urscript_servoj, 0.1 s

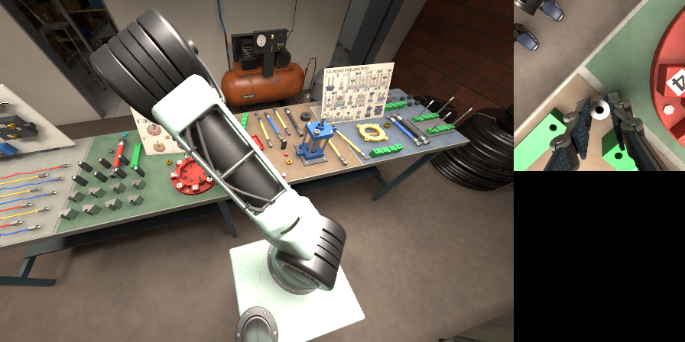R joints -46 41 -32 120 43 31 13, 421 134 33, 0 0 -100, 51 86 0, 23. Torso joints 435. Base. Camera -10 116 701, 56 -15 -82, -26 -97 0
servoj([-0.8005, 0.7223, -0.5574, 2.0882, 0.7482, 0.5415, 0.2193])
rq_move(212)
set_torso([0.435])
set_base([0.000, 0.000, 0.0000])

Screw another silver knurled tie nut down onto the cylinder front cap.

servoj([-0.8101, 0.7100, -0.5694, 2.0908, 0.7372, 0.5517, 0.2283])
rq_move(232)
